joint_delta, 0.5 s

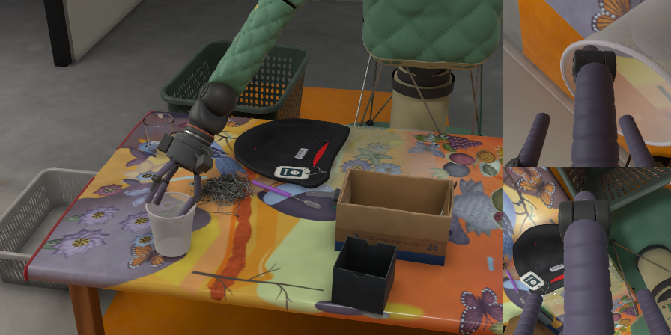R joints -28 40 28 82 -26 43 49, 488 84 363, 0 0 -100, 0 -100 0, 102. L joints 54 73 16 36 -119 13 25, 516 788 117, 35 60 -72, -36 -62 -70, 79. Torso joints 60. Camera 89 1909 911, 18 -84 -51, -98 -20 -2

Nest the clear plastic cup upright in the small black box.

R500500500500500499500500 L477350506665548557505501
